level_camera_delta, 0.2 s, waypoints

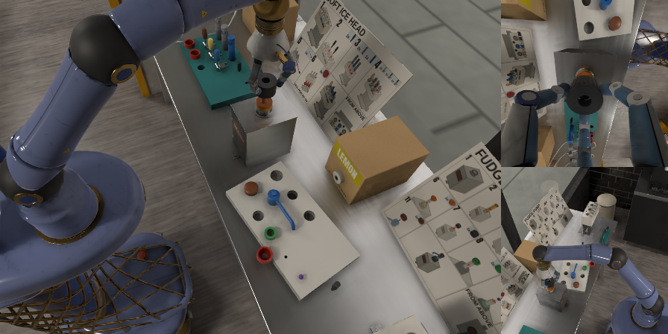R 45 573 613, 0 100 0, -100 0 7, 48, tips 0 -33 146, 28 17 146, -26 15 146. Camera 847, 1 84 54, 100 -1 0

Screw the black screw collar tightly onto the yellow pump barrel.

R500505500500500500485t500513496i483490493m516493494
